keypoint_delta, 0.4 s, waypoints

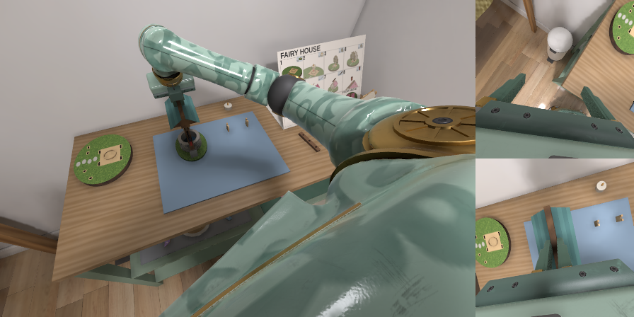R -187 370 493, -14 92 38, 94 -1 35, 11. L -527 422 -2, -30 89 33, 73 0 68, 110. Base. Camera 592, 0 81 59, 100 0 0

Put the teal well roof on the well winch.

R500504500510500504490500496 L500500500 B500500500
